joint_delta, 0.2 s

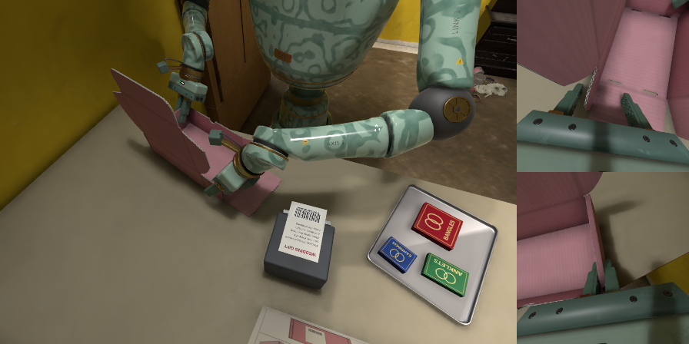R joints 14 39 -49 119 26 -84 79, 412 -183 42, 60 4 -80, 8 -100 1, 8. L joints 42 35 -61 90 80 -56 -27, 490 89 47, 25 -57 -78, -97 -20 -17, 70. Torso joints 371. Base. Camera 664 402 546, -42 -42 -81, -68 73 -3

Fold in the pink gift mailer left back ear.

R500499497495497503498498 L507500482524421464589500 B500500500
